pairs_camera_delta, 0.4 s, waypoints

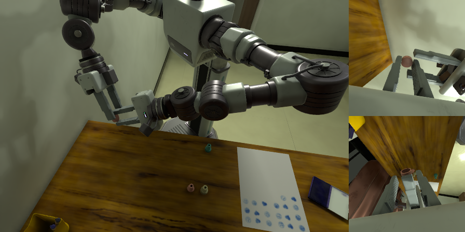R -174 -3 548, 28 88 38, 19 -44 88, 44. L -181 6 555, -94 17 30, -28 -88 -38, 25. Camera 671, 2 -65 -76

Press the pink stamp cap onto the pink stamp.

R: position x=+6 y=+18 z=+8 rotation rx=+0.0 ry=-0.2 rz=+0.2 | L: position x=+0 y=-1 z=-1 grip=-5
